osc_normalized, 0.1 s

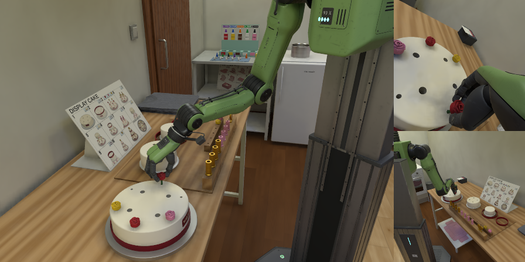R 489 -303 119, 0 -16 -99, 99 -15 2, 20, tips 16 27 125, 24 62 126, 7 62 126, -10 43 56. Base. Camera 856 431 676, -52 -73 -44, -81 59 -3

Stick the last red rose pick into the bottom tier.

[0.001, 0.002, -0.014, 0.002, 0.001, 0.007, 0.89, 0.000, 0.000, 0.000, 0.000, 0.000, 0.000, 0.000, 0.000, 0.000, 0.000, 0.000, 0.000, 0.000, 0.000, 0.000]
